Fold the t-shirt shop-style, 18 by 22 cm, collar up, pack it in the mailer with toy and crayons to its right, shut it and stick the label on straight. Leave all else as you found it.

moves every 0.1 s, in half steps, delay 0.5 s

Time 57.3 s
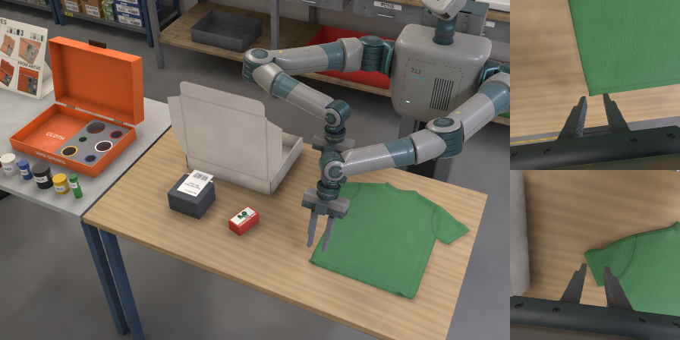C541 R555831613496600492590500456035e497753677 L538830539485594469590500456035e631759581

R500540509 L505538498
R499552512 L505552496
R498548510 L503548497
R501536506 L504534498
R502526504 L504522500
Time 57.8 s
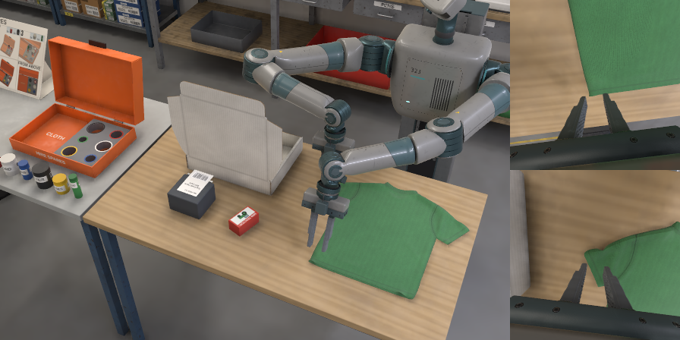C541 R554831613496600492590500456035e497753677 L538831539485594469590500455035e631759581

R503518501 L505516502
R503514501 L504512500
R503510501 L503508501
L503504503
R503502501
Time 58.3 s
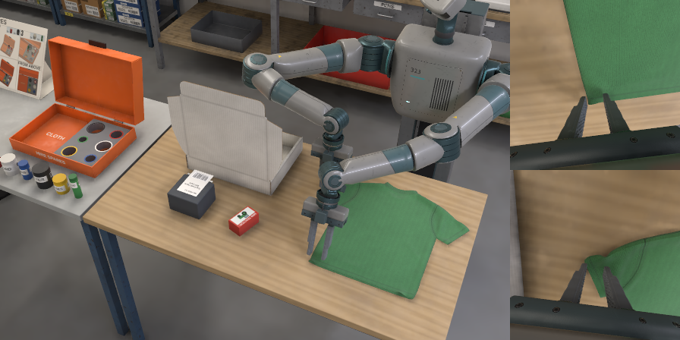C541 R554839615497600493590500455035e496759678 L538839539485594469590500455035e630764582

R503502501498500501492 L505502502500500500493
L504500500
R506502499500500500496 L506500499500500500493
R507502497 L508500498
R509502496500500500494 L510500498501500502496
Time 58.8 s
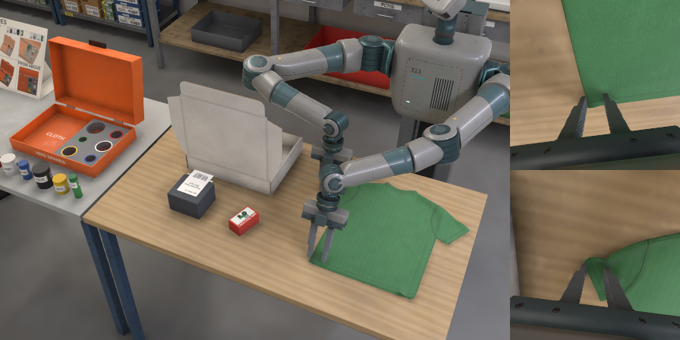C541 R554842615496600492590500456035e496760678 L538842539485594469590500456035e630766582

R509502496 L510500498
R510502498500500500495 L510500498501500502494
R510502498 L510500498
R508502498500500500495 L510500498500500500496
R508502498 L509500496
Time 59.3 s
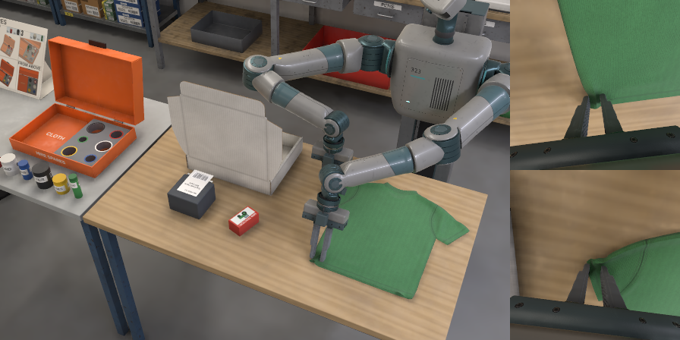C541 R554842615496600492590500456018e496761677 L539842538485594469590500455019e631766581

R508502498500500500497 L509500496500500500497
R510502498 L509500496
R510502498500500500504 L510500498
L510500498
hold
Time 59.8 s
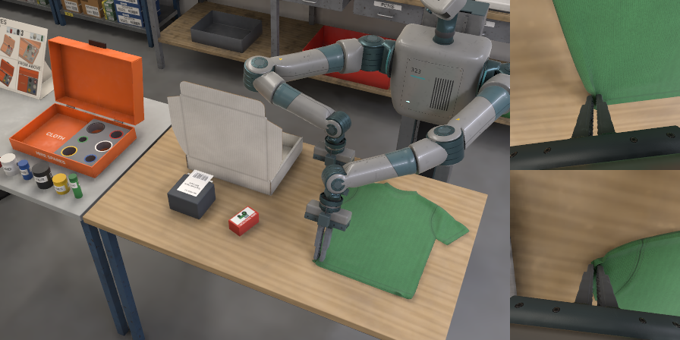C541 R556842614496600492590500456008e497761676 L540842538484594470589500455008e633765580

L504500500500500500490
R503502501500500500495
hold
hold
hold
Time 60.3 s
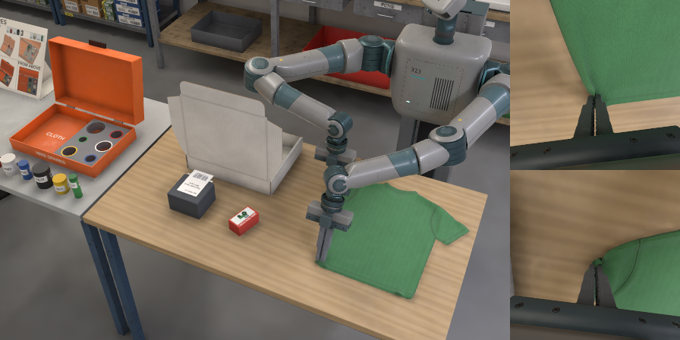C541 R557842614496600492590500456004e497761674 L541842537484594470590500455004e634765579

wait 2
R505482498498500501500 L504494500
R507464497e503478497 L504486500
R513448494496500502500e506466493 L506480499
R517442494496500502500 L508476498
R523444494496500502500 L510478498
R526446490496500502500 L510480498
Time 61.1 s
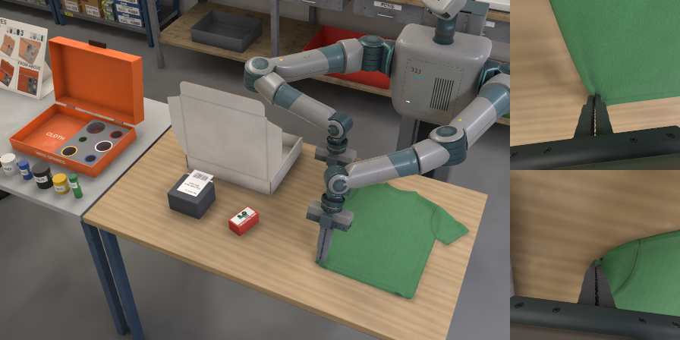C541 R557842614496600492590500456002e497761674 L541842537485594470590500456004e634765578

R531450486 L512482497
R536454483497500503500 L514484496
R544456480 L515484495
R547460478496500502500 L515484495
R553464476496500502500 L515486495
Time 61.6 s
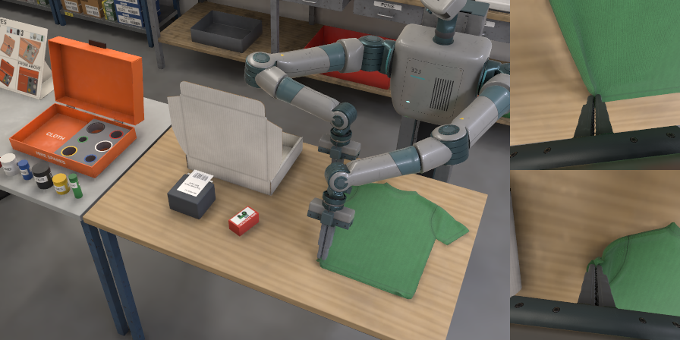C541 R559833612495599490590500456002e498755673 L542838537485594469590500455004e635763578

R555468475 L517488494
R556472474496500502500e535476447 L519488494
R558476473496500502500 L519490494
R563482474496500502500 L520492495
R561486474496500502500 L519492494
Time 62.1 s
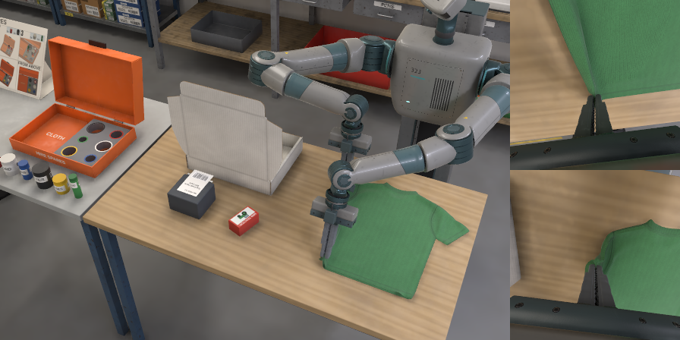C541 R567824608494599488590500456002e502749666 L544835536485594470590500455004e637761576

R544492482 L515494495
R525494488
hold
R504498500
hold
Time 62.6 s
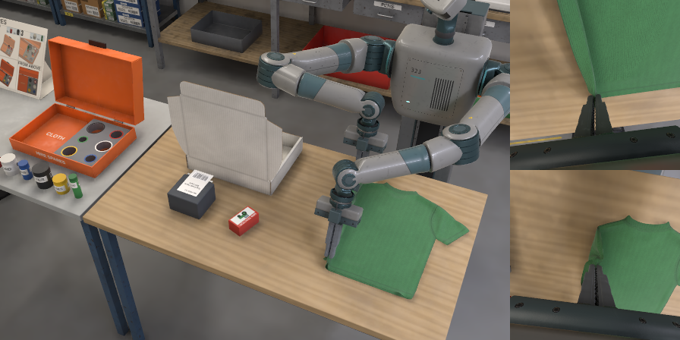C541 R577820603493599486590500456002e509744655 L547834534485594470590500455004e640759573

hold
hold
hold
hold
R521498493498500501500 L508498498
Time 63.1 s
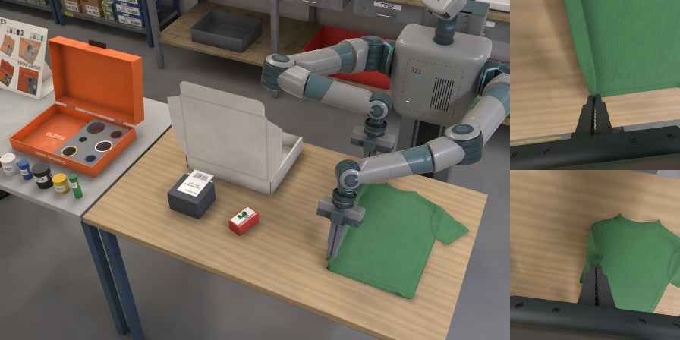C541 R582819601492599485590500455002e513743650 L549834534485594470590500455004e642758572

R540500482496500502500 L514498496
R556504474 L519498494
R562508472496500502500 L521498493
R560514473496500502500e548502447 L521500493
R558518473496500502500 L517502494
R555522475496500502500 L517502494
R554526478495500502500 L517504494
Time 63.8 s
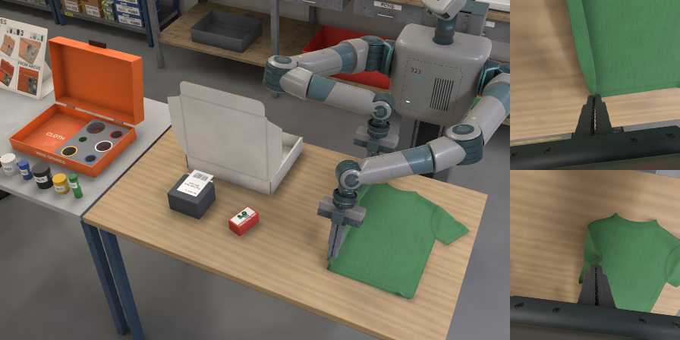C541 R585819599492598484590500455002e515743648 L549834533485594469590500455004e643758572

R548530480 L517506494
R544534482 L515508495
R538538483496500502500 L512508497
R535540484496500500500 L510508498
R529544487494500501500 L510510498
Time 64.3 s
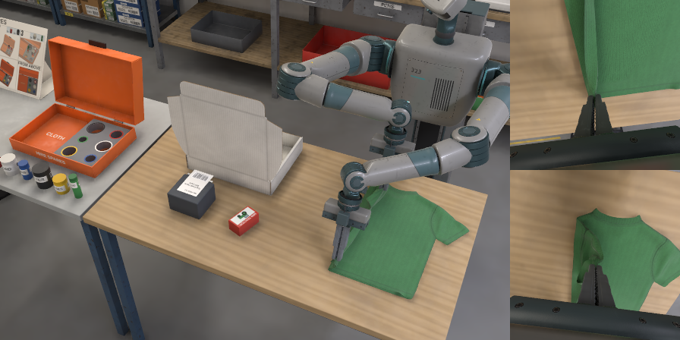C541 R596822594491598482589500455002e525744637 L553834532484594470589500455004e646758570

R524544491 L508510498
R517546494496500502500 L506510499
R512544497496498502500 L504510500
R506532499
L503504501
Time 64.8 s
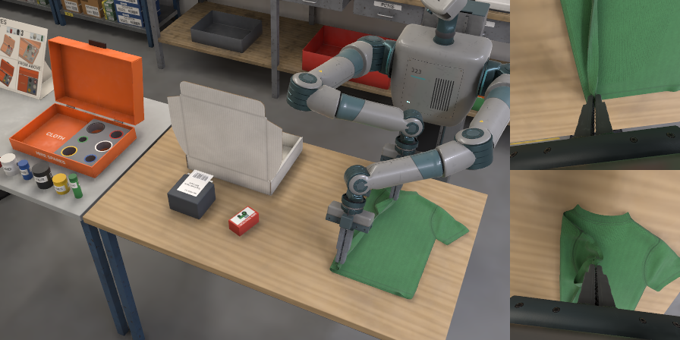C541 R604829590489597480589501455002e533748629 L555836530485594470590500455004e648759568

hold
hold
hold
hold
hold
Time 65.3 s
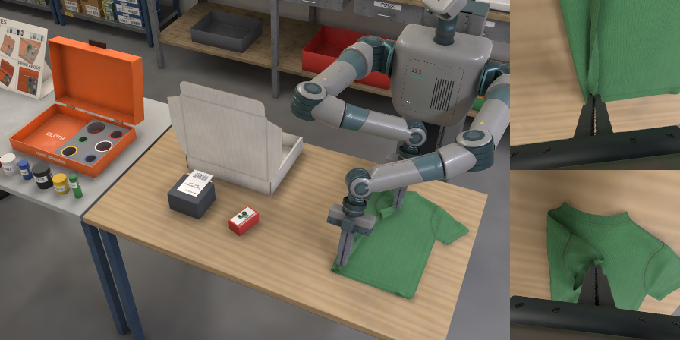C541 R608839588489597477590500456002e536755625 L556838530485594470590500455004e649760568

L501498502
L499498503
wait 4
R504500498500500500510 L504498500500500500510
R507500497500502500514 L508500498500500500512
R509500496 L510500498
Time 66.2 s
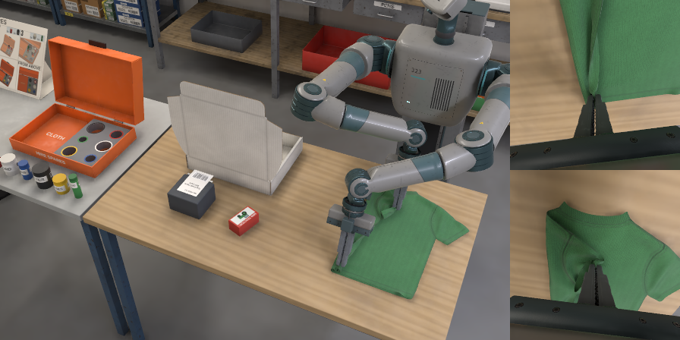C541 R608839588489597477590500456002e536755625 L556839530485594470590500455004e649760568

R511500495500500500508 L512500497498500501508
R513500494 L514498496
R515500493 L515498495
R516498491 L517498494
R517498490 L519500494
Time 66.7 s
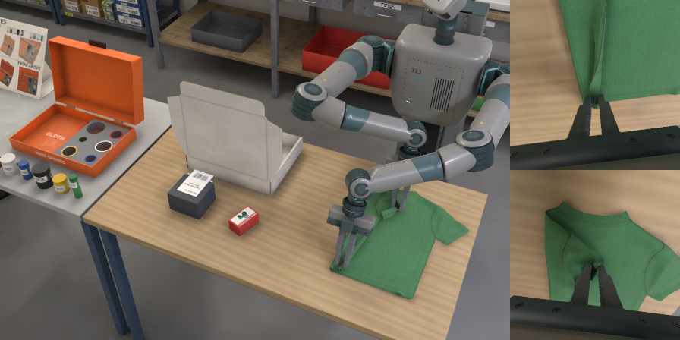C541 R608839588489597477590500455016e536755625 L556839530485594470590500455016e649760568

R521498488 L521500493
R525500488 L523500492
R526500486 L524498491
R526500486 L528498489
R525500487 L527498488
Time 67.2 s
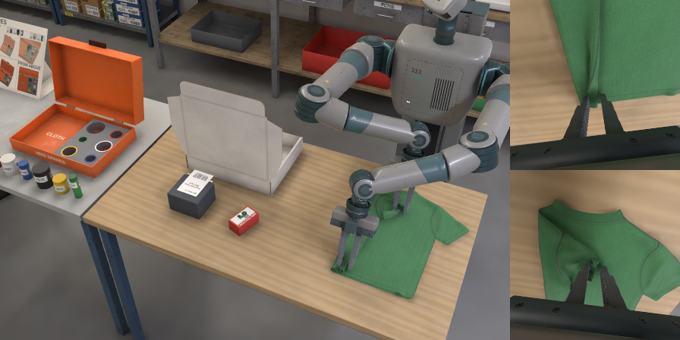C541 R610839586489597477590500456024e538756624 L559839528484594469590500455024e651760566

R523498487 L528500489
R519498489 L526498490
R516498491 L526498490500500500503
R510492493 L523492492
R505484496498500501504 L520486491
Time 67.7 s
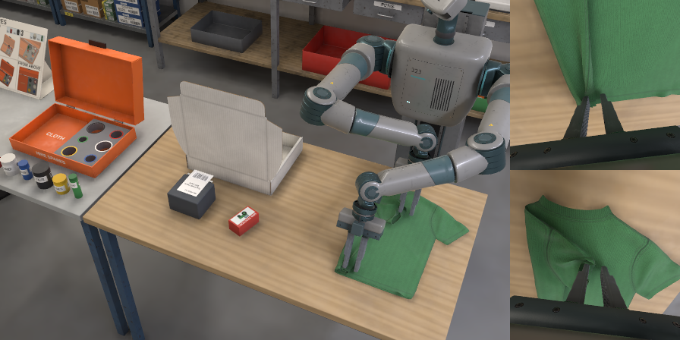C541 R615840583489597477590500456024e543756621 L563839526484594469590500455024e656760564

R503468497 L520476491
R501456497 L521466493500500500503
R501444497 L519456494
R500440500 L519452494
R500456500 L514464496
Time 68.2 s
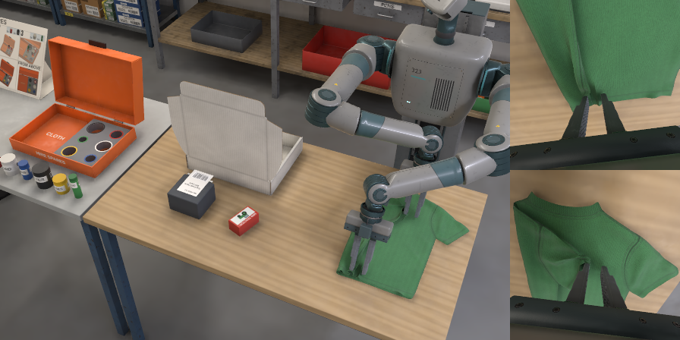C541 R618839581489597477590500456024e546756619 L568839524484594469589500455027e661759562

hold
R500490500
hold
hold
hold
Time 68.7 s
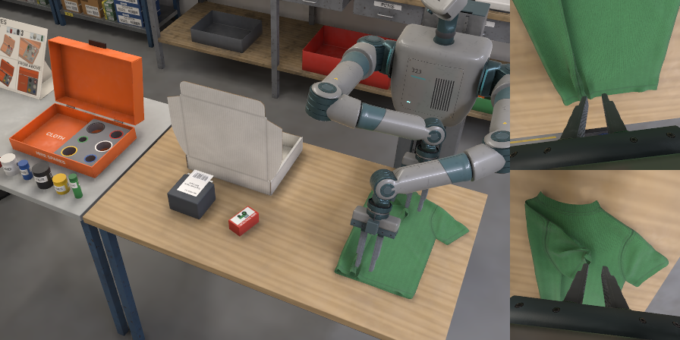C541 R619831580488596476590500456028e547751619 L572833522484594469589500455030e665755560

R502498504
hold
R500498504
hold
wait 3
R479492512500500500503 L530490489502500499500
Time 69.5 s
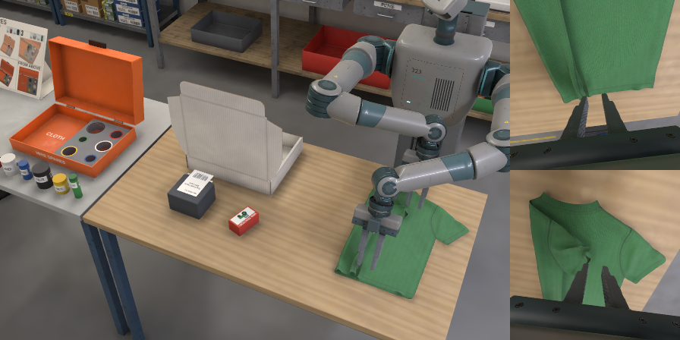C541 R619828580488597476590500456028e547749620 L572831522484594469590500455030e666754560

R458486519e459488525 L558482478504500498503
R442480522e446484536 L583476469
R439480521 L589476468504500498500
R439480515 L590478472504500498500
R441482510 L590478475504500498500
R444484503498500501500 L586480481504500498500
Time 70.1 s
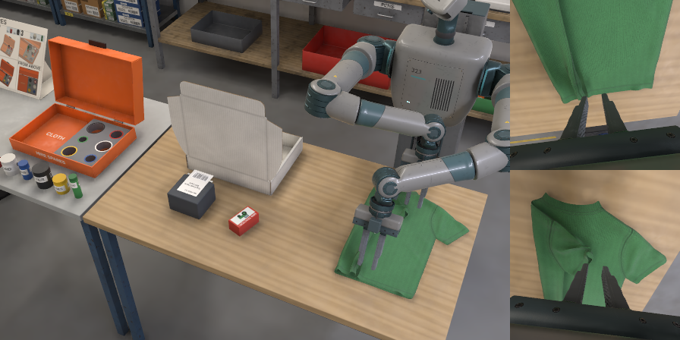C541 R618828580488597477590500456029e546749620 L573831521484594469589500455030e666754560

R449486499499500503503 L583482484505500498500
R455488494 L580484488
R459488488 L579486490505500496503
R465492481498502501500 L574490495
R469492475 L572492500503500497500
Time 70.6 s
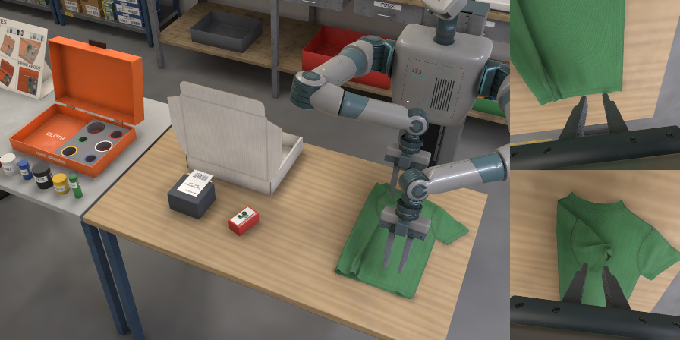C541 R606824584489596476590500456031e535746628 L590826515485595471589501455033e682751555

R473496464 L573494511505500498500
R473498451496500502500 L575496521507500497500e562494500
R473498431 L583498537509500496500e570490503
R469500413496500502500 L589498550509500496500
R464500398496500502500 L595498564509500496500
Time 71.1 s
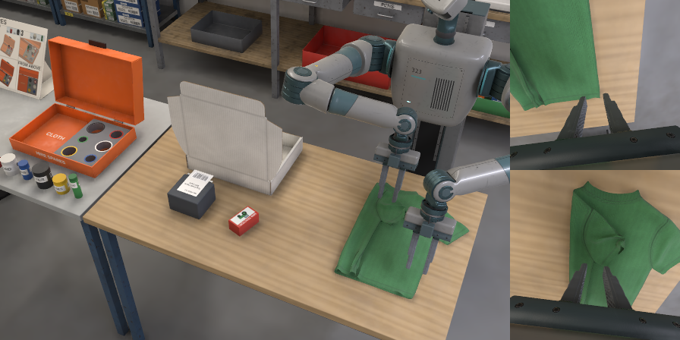C541 R596822581488596476590500456034e529745633 L608824512487596474589500455036e697749553

R462500388495500502500 L597498577509500496500
R464500382 L594498587508500494500
R466502382495500502500 L588498592508500494500
R473502387495500502500 L577498592508500494500e569494517
R479504395495500502500 L566500591509500496500e558494515
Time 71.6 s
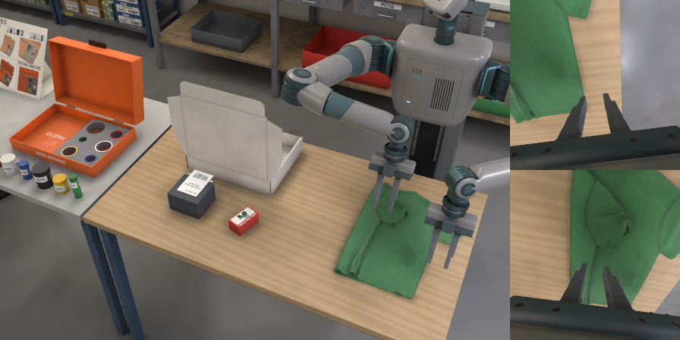C541 R590822569487596475589500455034e528746633 L624823517489597479589501455036e711747554

R493504402 L555502587509500496500
R506506407 L544504583509500496500
R525510410494500501500 L538510579
R542516408 L532514580507500497500
R560520405 L528520580507500497500
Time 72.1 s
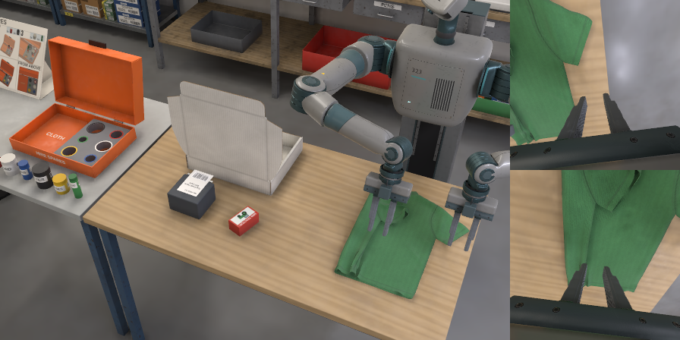C541 R583823545486595473589501455034e535750627 L642823534491598483589500455036e730746557

R572522403496500502500 L522524578507500497500
R582524405 L517528576506500495500e501510497
R586526410 L512528574e494504496
R569518434 L506520557505500498500
R543510465
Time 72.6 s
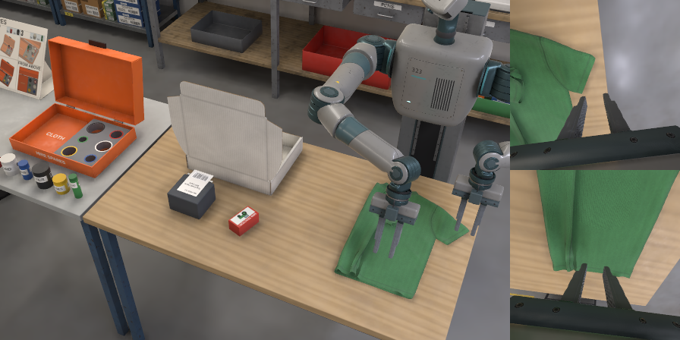C541 R586825526485595471589500455034e548754618 L651825550493599488589500455036e739746559

hold
hold
hold
hold
R501498502498500501500
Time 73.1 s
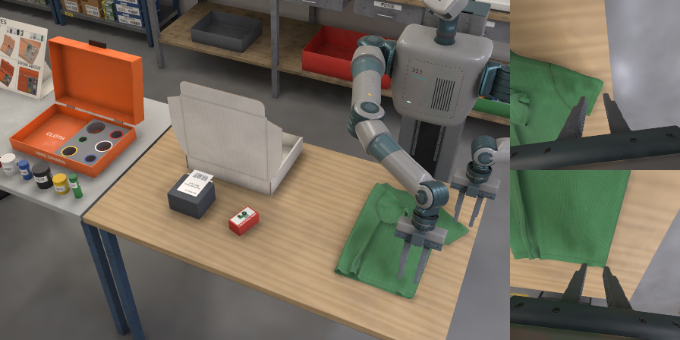C541 R601830508485595471589501455034e578761607 L654831563496600491589500455036e739747559

hold
L497498503
hold
hold
hold
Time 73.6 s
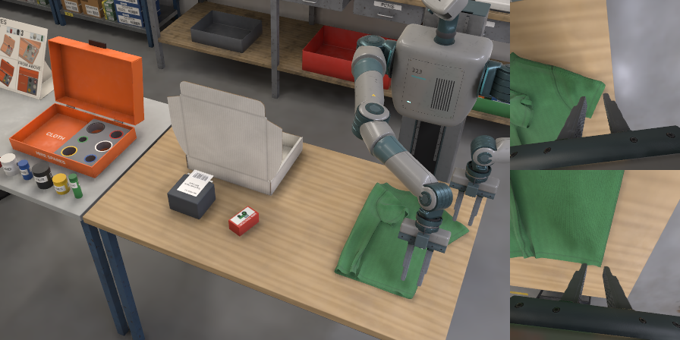C541 R602831507485594470589500455034e581762607 L654831564496600492589501455036e739748559

R498518505 L502522504
R496538506 L502542505
R496550506 L505554506
R497546503 L502550505
R498534505 L502538504
R498524505 L500526504
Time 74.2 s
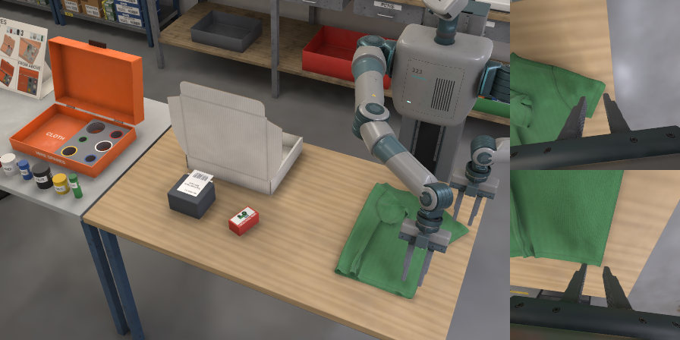C541 R602831507484594470589501455034e581762607 L653831564496600492589501455036e739748559

R498516505 L499516503
R499512503 L499512503
R499508503 L499508503
L499506503500500500497
R500502504 L499504503500500500509
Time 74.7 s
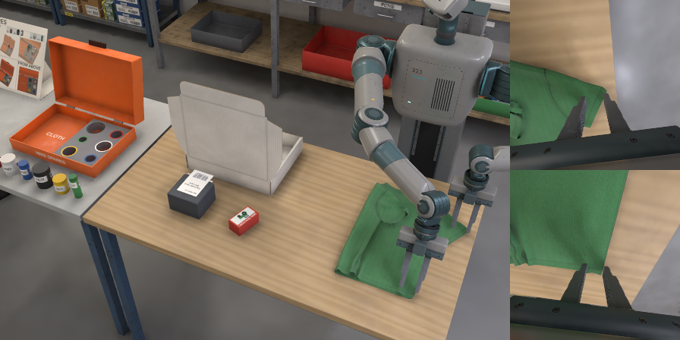C541 R602838507484594470589500455034e581767607 L654839565496600493589500455036e739753558

R500502504500500500493 L499504503500500500495
R498502505 L499504503
R496502506500500500491 L497504503500500500495
R494502505499500498496 L495504504
R492502506499500498497 L494504505500500500494
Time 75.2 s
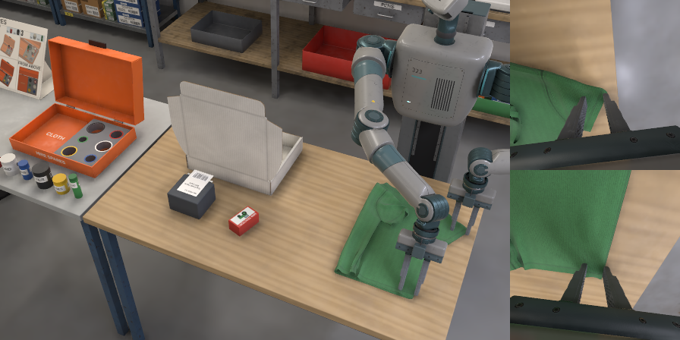C541 R602842507484594469589501455034e581768607 L654842565496600492589501455033e738755558

R492500506 L492504506
R493502508500500500494 L492504506500500500494
R492502506 L492504506
R492502506500500500496 L494504505500500500496
R492502506 L494504505
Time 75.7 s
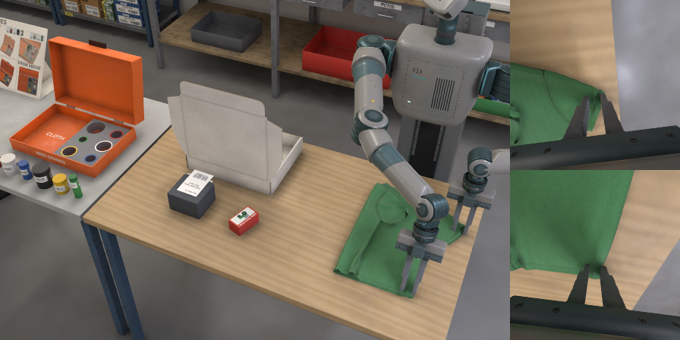C541 R602842507484594469589501455023e581768607 L654842565496600492589500455024e738755558

R492502506502500499497 L494504505500500500497
R492502506 L492504506
R493502508 L492504506500500500503
R494502507500500500500
hold
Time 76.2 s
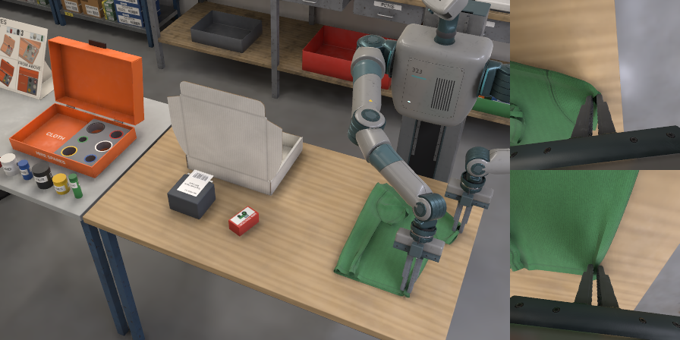C541 R600842508484594469589500455009e578768607 L652842566496600492589500455009e736755557

R495502504500500500508
R497502503500500500490 L499504503500500500495
hold
hold
hold
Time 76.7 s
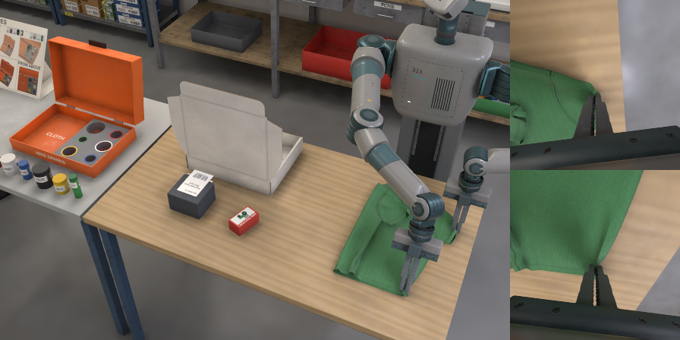C541 R599842508485594470590500455005e577768607 L651842566496600492589500455004e735755557

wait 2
R497494503 L497484503498498501500
R497488503 L495466504e501478502
R495482504 L490450507496500502500e495468502
R496478506 L485444511496500502500
R494478507 L480444514
R493480508 L474446516496500502500
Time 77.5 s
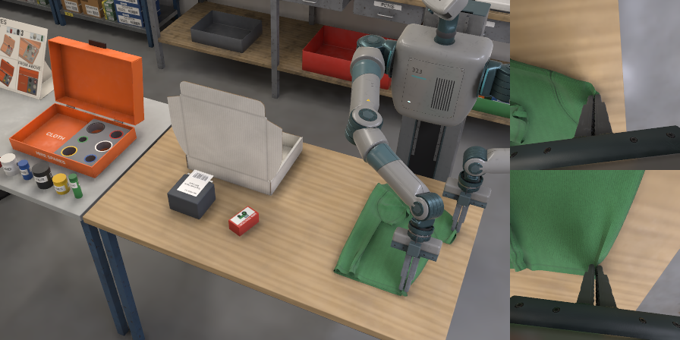C541 R599842508484594469590500456004e577768607 L651842566496600492589500455002e735755557

R490482507 L469450519
R490484507 L463452521496500502500
R489484509 L460456523
R489484509 L456460524496500502500
R487486510 L451464527496500502500e447470495
